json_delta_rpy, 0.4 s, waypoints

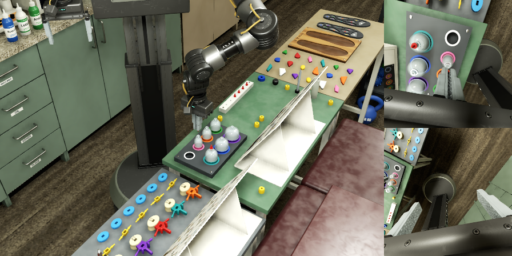R 365 -230 492, 0 0 -100, 0 -100 0, 110. L 417 162 126, 0 0 -100, -67 -74 0, 4. Base. Camera 1623 23 1125, -77 8 -64, 12 99 -2

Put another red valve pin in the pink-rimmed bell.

{"right": {"position": {"x": -0.6, "y": 0.4, "z": 0.2}}, "left": {"position": {"x": -0.8, "y": -0.8, "z": -13.1}, "rotation": {"roll": -0.2, "pitch": -0.2, "yaw": 0.0}, "grip": 0.00}, "base": {"forward": 0.0, "left": 0.1, "turn_left": 0.0}}
